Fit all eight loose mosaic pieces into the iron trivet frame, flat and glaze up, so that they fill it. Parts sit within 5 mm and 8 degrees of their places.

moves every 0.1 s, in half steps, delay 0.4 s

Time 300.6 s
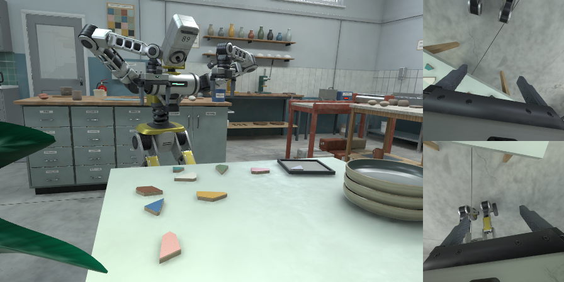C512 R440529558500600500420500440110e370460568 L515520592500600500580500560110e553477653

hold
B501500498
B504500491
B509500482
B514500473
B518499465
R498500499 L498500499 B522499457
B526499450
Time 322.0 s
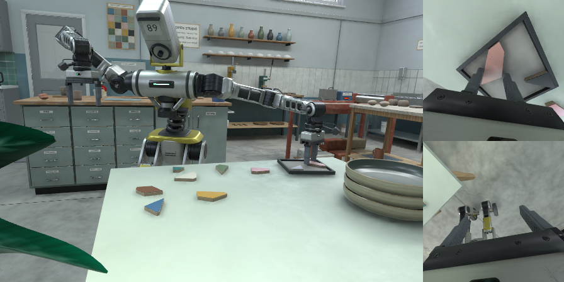C512 R376529528500600500402500519110e336460586 L604580526500600500426500433045e573521591

L390498458500548500500
L387500459500548500500e509490463
L387502459500548503500e509490456
L394502459500548503500e510484446
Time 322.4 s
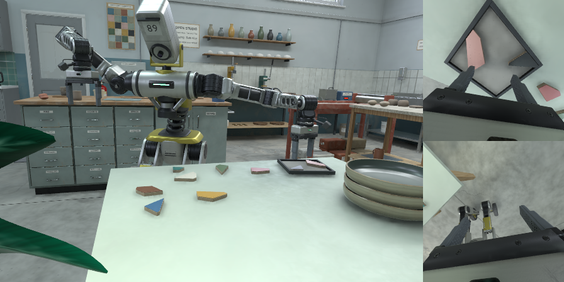C512 R376529528500600500402500519110e336460586 L591575521500600500414500449085e574521591

L409506466499540502500e507482447
L427512473499532502500e505484453
L454518484500520500500
L476520491500510500500
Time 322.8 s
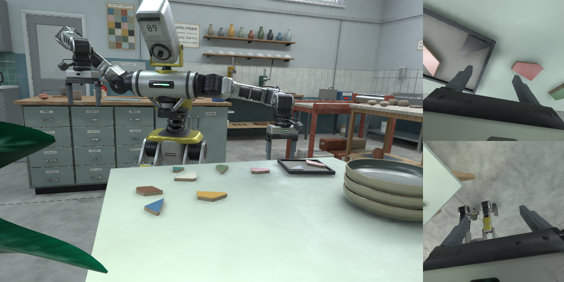C512 R376529528500600500402500519110e336460586 L567575512500600500401500483088e575519584

L491514495
hold
hold
hold
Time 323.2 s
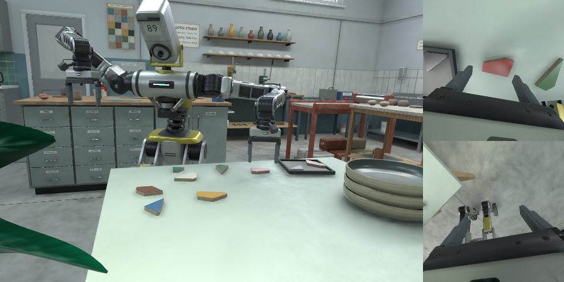C512 R376529528500600500402500519110e336460586 L551577506501600500400501508088e576515573

L500506500
L500514500
L502520501
L502520501
L500514500
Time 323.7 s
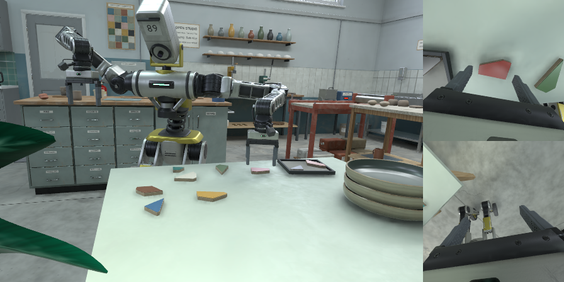C512 R376529528500600500402500519110e336460587 L550579506500600500400500509088e576514572

L498508499500500500474
hold
hold
hold
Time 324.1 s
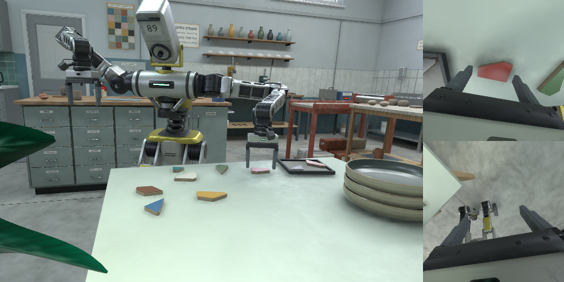C512 R376529528500600500402500519110e336460586 L550583506500600500400500509088e576514572

L500498500
L503482500502498501491
L506464499500492500500
L516454500500476500500
L527452501500456500500e499512520
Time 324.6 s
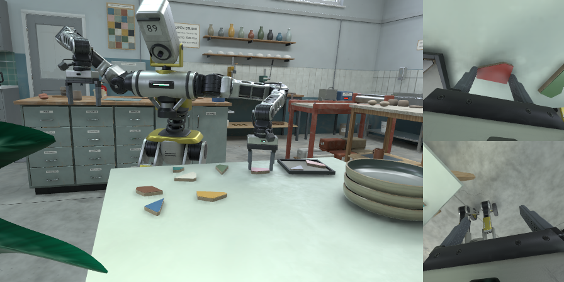C512 R376529528500600500402500519110e336460586 L550584506500600500400500509070e576514571

L540468501500434500500e498516519
L550488501500418500500
L556500501500412500500
L558502500500410500500
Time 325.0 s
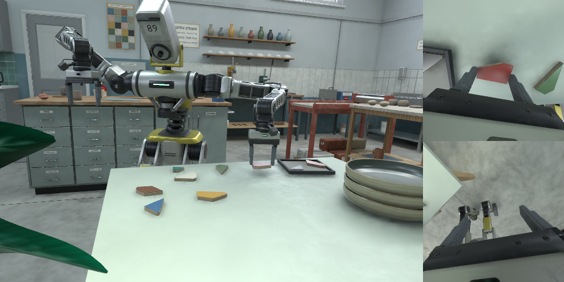C512 R376529528500600500402500519110e336460586 L552577506500600500400500501070e576514573

L557500499500410500500e499506507
L556498501500410500500e498512506
L556498501501408498500e499506504
L556500501501408498500e500500500
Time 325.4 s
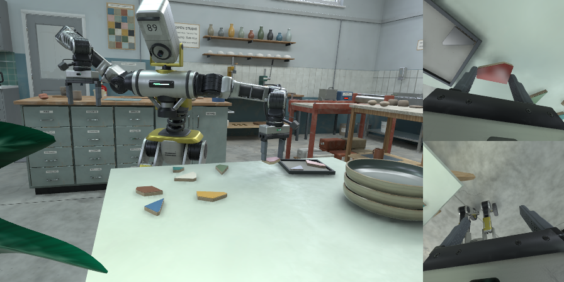C512 R376529528500600500402500519110e336460586 L562573506500600500416500446070e576517577

L556500501500410500500e500504497
L557500499500410500500e500502497
L557500499500408500500e501500493
L556500501501408498500e501498493
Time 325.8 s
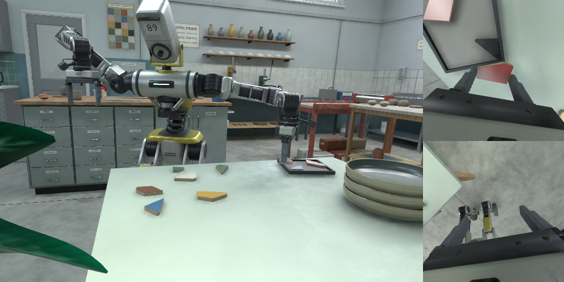C512 R376529528500600500402500519110e336460586 L574573506500600500470500404070e576518578

L556500501501410498500e500498490
L557500499498410499500e501498486
L557498499498408499500e501496486
L554500502501410498500e501494483
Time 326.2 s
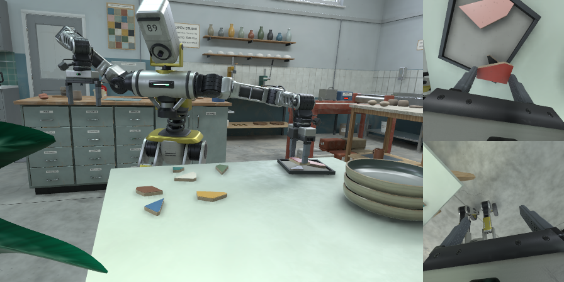C512 R376529528500600500402500519110e336460586 L587573506499600500539500408070e576518577

L547502502500422500500
L538506500500438500500
L526514500500460500500
L513518500501478498500
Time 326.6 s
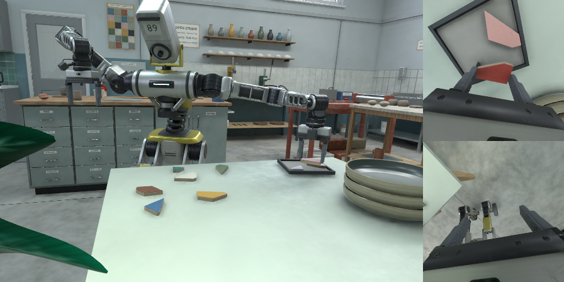C512 R376529528500600500402500519110e336460586 L599573506500600499589500454070e576517575

L506512502
L502504501500498500500
L500500500
hold
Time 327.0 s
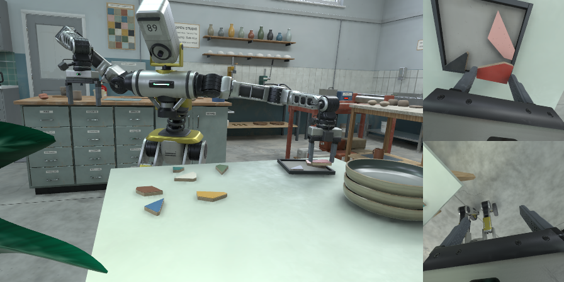C512 R376529528500600500402500519110e336460586 L608575506499600500600501500070e576516571

hold
hold
hold
L498500499
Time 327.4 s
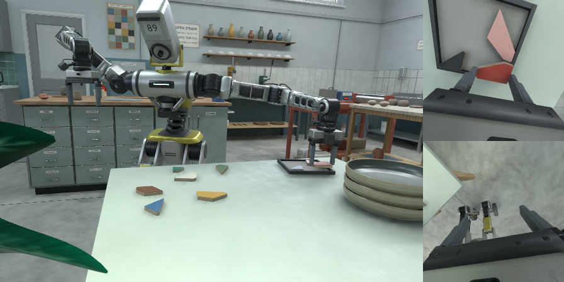C512 R376529528500600500402500519110e336460586 L609576506500600500600500504070e576516571

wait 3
L500502500
L500504500500498500500
L500508500
L500510500
L502510501
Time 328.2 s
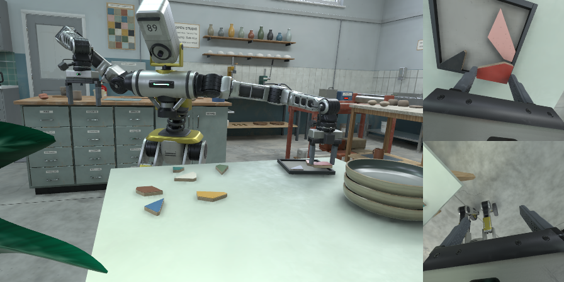C512 R376529528500600500402500519110e336460586 L608576506500600500600500504070e576515570

L500510500
L500510500
L500510500
L500506500
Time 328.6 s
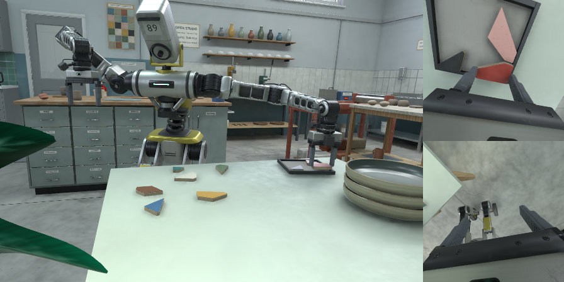C512 R376529528500600500402500519110e336460586 L608578506500600500600500505070e576515570

hold
hold
L500500500500500500510
L500500500500500500507
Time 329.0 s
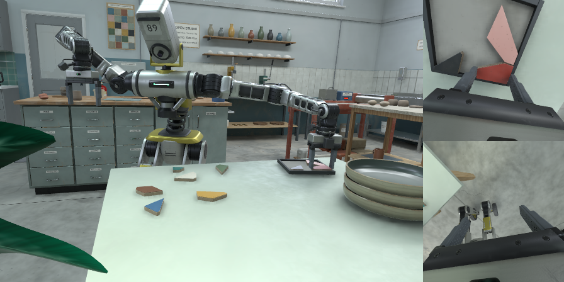C512 R376529528500600500402500519110e336460586 L608581506500600500600500505070e576515570

hold
hold
L498498499
L490482500500506500500
L476468499500518500500
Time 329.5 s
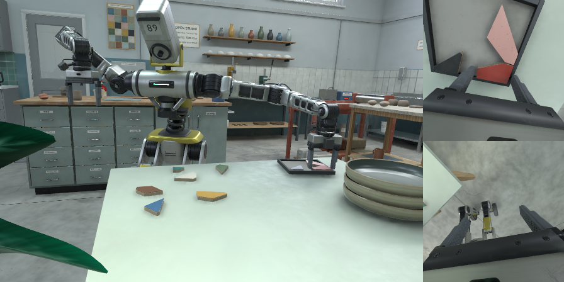C512 R376529528500600500402500519110e336460586 L608581506500600500600500505076e576515570

L447470499500540500500e499516524
L419482499500562500481e498518532
L393492497500580500500e498512529
L377498497500592500500e498506522
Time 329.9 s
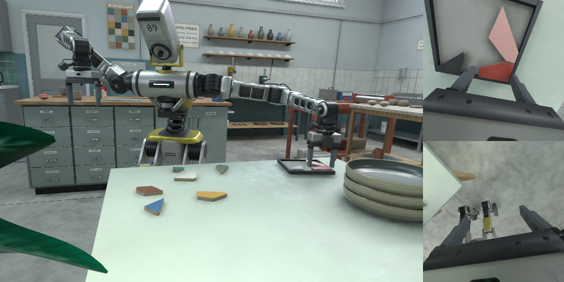C512 R376529528500600500402500519110e336460586 L607578506500600500600500501077e576515571

L372500498500598500500e500500510
L372500498502598501500e501496496
L370500496502598501500e502490481
L368500495500598503500e502486468
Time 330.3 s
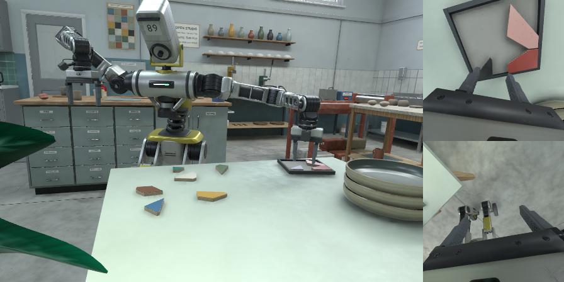C512 R376529528500600500402500519110e336460586 L587575506501600500588499453058e576518576

L369502498500598503500e502478456
L370500496502598501500e500472439
L370502496502598501500e494470421
L370500496502596501500
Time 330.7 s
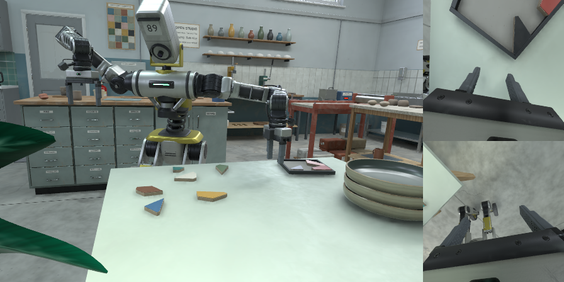C512 R376529528500600500402500519110e336460586 L559574505501600500533499405058e576517576

L369500498502596501500
L369500498500598503500
L370500496500598503500
L370502496502598501500
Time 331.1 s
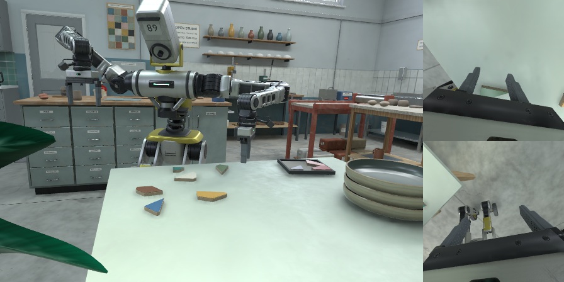C512 R376529528500600500402500519110e336460586 L531575504501600500460500408058e576512563

L368502495502598501500e409462379
L371502495499594502500e397468392
L383504496499586502500e400480413
L402510498502572501500e410496433
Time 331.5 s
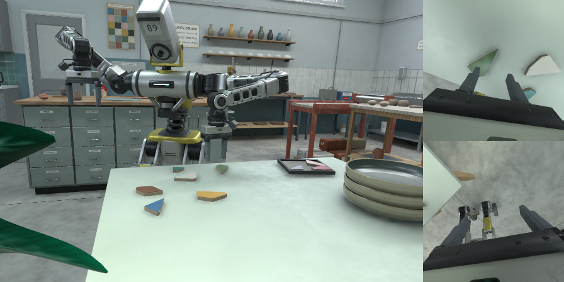C512 R376529528500600500402500519110e336460586 L503574504501600500409500459058e567502538

L434518496500548503500e436504459
L466522498500526503500
L486516499
hold
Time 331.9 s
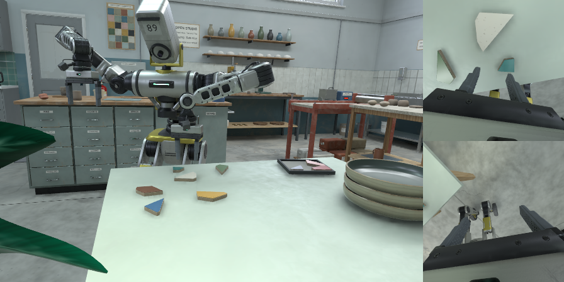C512 R376529528500600500402500519110e336460586 L477575503501600500403501526058e546495515

hold
hold
L500508500
L500514500
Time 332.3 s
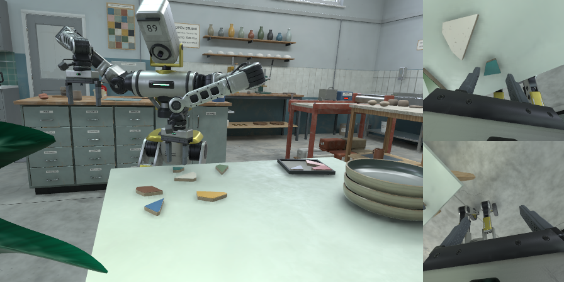C512 R376529528500600500402500519110e336460586 L470579503500600500409500542058e537497509

L501520498498500499500
L501520498
L500516500
L500508500500500500473
hold
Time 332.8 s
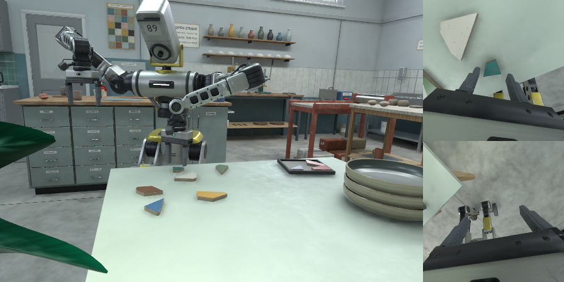C512 R376529528500600500402500519110e336460586 L470580503500600500409500542058e537497509

L500500500
hold
L500498500
L503484500
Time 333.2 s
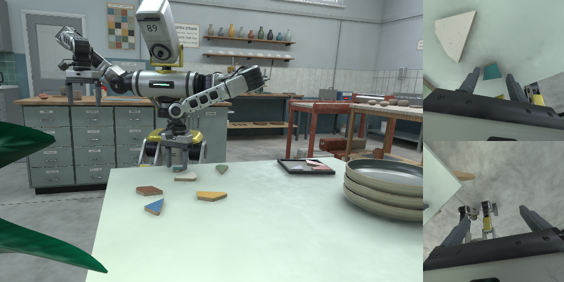C512 R376529528500600500402500519110e336460586 L470584503500600500409500542058e536499508

L510466500500496500500
L530454501500490500500
L553452501500482500500
L583468502500472500500
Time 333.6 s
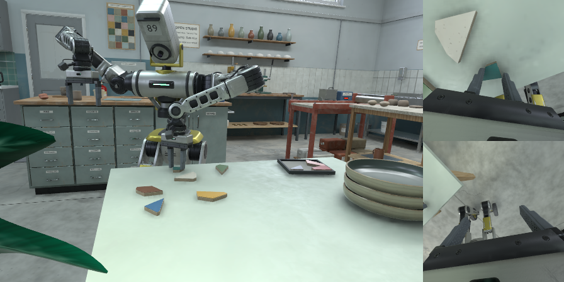C512 R376529528500600500402500519110e336460586 L470583503500600500409500542039e536499508

L606488502500464500500e593506579
L616500502503460500500e593518592
L618500502501460498500e589530604
L621500502500460500500e576544614
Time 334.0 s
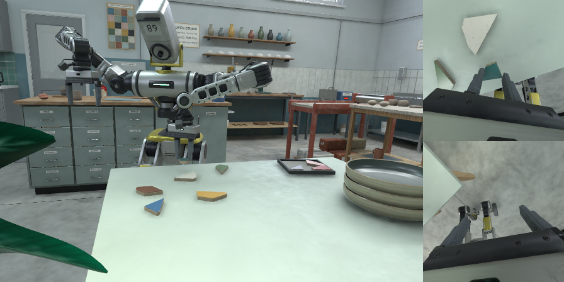C512 R376529528500600500402500519110e336460586 L479574503500600499405500532039e544495513

L623502503501460498500
L623502503500458497500
L622500500500458497500
L624500502501458498500
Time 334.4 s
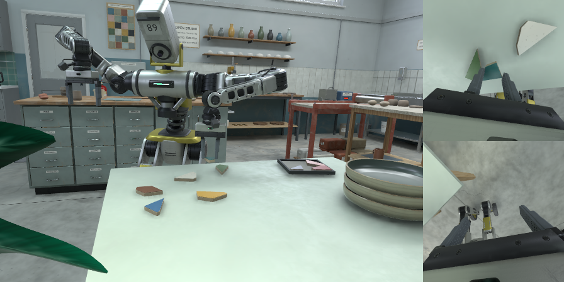C512 R376529528500600500402500519110e336459586 L504573504499600500400499503039e564500533

L624500502501460498500
L624500502500460497500
L624500502500458497500e500522554
L624500502500458497500e499518540
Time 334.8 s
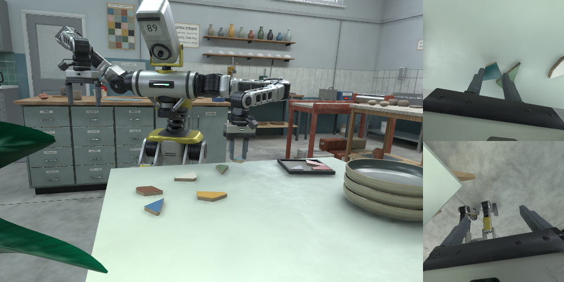C512 R376529528500600500402500519110e336460586 L531573504499600500404499472039e575509558

L622500500500460500500e497516526
L622500500500460500500
L618500499500460497500
L601502501500466497500
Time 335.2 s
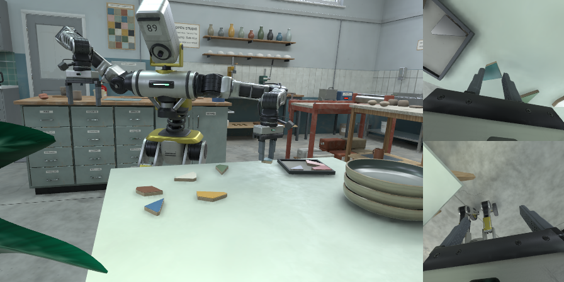C512 R376529528500600500402500519110e336460586 L558573505499600500418499443039e576515574

L580504499500474497500
L551512497500482497500
L527518498e500506490
L511512499500498500500e500504497
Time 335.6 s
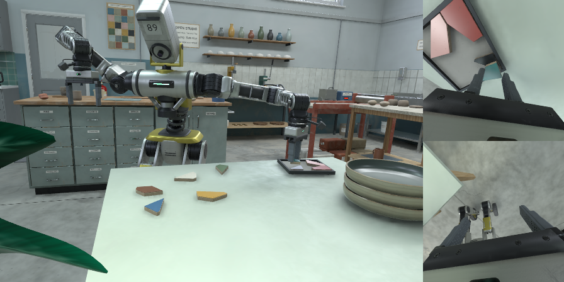C512 R376529528500600500402500519110e336459586 L583573505499600500438500421039e576517577

L504502498500498500500e500504497
hold
hold
L497504500
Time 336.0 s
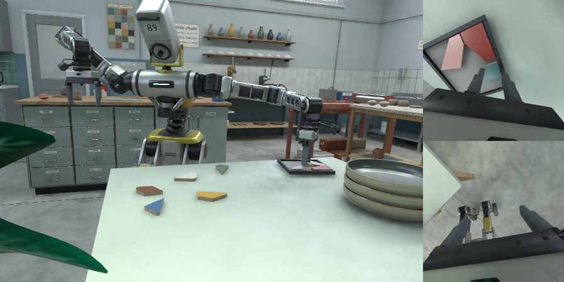C512 R376529528500600500402500519110e336460586 L593576505500600500447500415039e576516576

L497506500500502500500
L500508500
L500508500
L500510500
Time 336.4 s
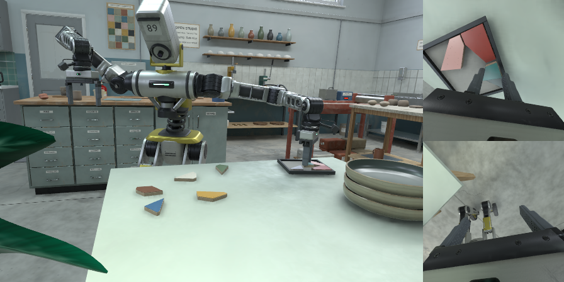C512 R376529528500600500402500519110e336460586 L593576505500600500448500415039e576517575

L500510500
L500510500
L500506500
hold
